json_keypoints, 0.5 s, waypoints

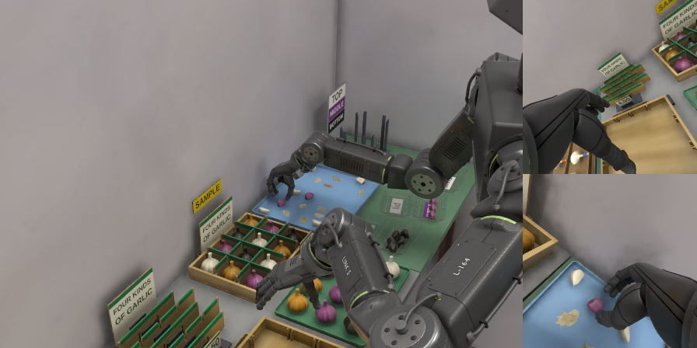R 570 -414 38, 4 -1 -100, 92 -39 4, 28, tips 13 20 104, 20 61 105, 5 61 105, -8 34 55, -18 33 50. L 437 181 198, 0 0 -100, -100 0 0, 81, tips 13 10 103, 18 -89 104, 3 -90 105, -11 -90 102, -24 -88 86. Base. Camera 264 1099 1033, 20 -83 -52, -98 -22 -3
{"right": {"points": [565.1, -412.6, 157.9, 547.4, -404.5, 37.0, 591.7, -423.6, 38.9], "thumb": [12.8, 20.1, 104.2], "index": [19.7, 60.8, 104.8], "middle": [5.2, 61.3, 104.8], "ring": [-8.1, 33.7, 55.1], "little": [-17.9, 32.9, 50.1]}, "left": {"points": [436.7, 181.2, 318.2, 386.2, 181.1, 198.3, 486.8, 181.1, 198.1], "thumb": [12.7, 10.3, 103.3], "index": [17.7, -89.0, 104.3], "middle": [3.4, -89.5, 105.2], "ring": [-10.5, -90.1, 102.1], "little": [-23.6, -87.9, 85.7]}, "base": [0.0, 0.0, 0.000]}

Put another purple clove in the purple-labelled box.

{"right": {"points": [573.4, -412.4, 135.5, 563.4, -407.5, 14.9, 593.7, -420.7, 16.4], "thumb": [12.7, 27.8, 104.8], "index": [19.8, 53.4, 105.3], "middle": [5.2, 52.2, 105.5], "ring": [-9.1, 33.5, 55.5], "little": [-17.9, 32.9, 49.4]}, "left": {"points": [436.5, 181.2, 318.2, 386.1, 181.2, 198.3, 486.7, 181.2, 198.1]}}
